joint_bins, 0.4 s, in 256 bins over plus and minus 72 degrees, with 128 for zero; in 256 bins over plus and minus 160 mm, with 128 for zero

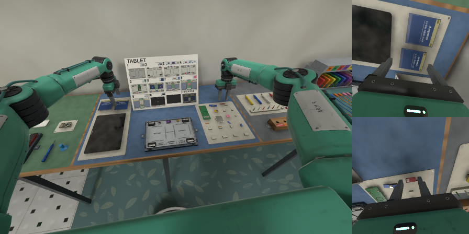R joints 89 30 -113 39 -70 87 8, 742 -404 30, -22 1 -98, -1 -100 0, 40. L joints 88 22 -99 44 96 -82 -68, 797 258 65, -1 0 -100, 100 -1 -1, 98. Torso joints 591. Base. Camera 133 -12 574, 67 -10 -74, -14 -99 0

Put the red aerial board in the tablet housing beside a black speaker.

125 129 128 130 127 125 129 93 128 128 128 128 128 128 128 227 128 128 128 128
